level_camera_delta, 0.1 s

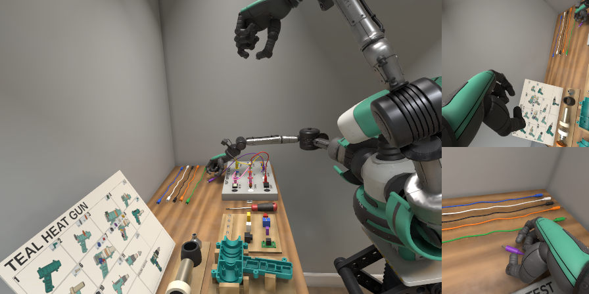R -67 503 1247, -32 87 -38, -74 1 67, 11, tips 17 29 107, 17 66 108, 7 43 74, -10 40 66, -22 39 59. L 68 -25 624, -35 92 -17, 67 12 -74, 13, tips 17 -27 107, 17 -66 107, 6 -44 75, -10 -40 66, -21 -39 59. Base. Camera 536, -1 27 96, 100 5 0

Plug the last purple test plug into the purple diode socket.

R492527505500511500501t500499500i500500500m500500500r500500500l500500500 L500500500500500500499t500500500i500500500m499500500r500500500l500500500 B500500500
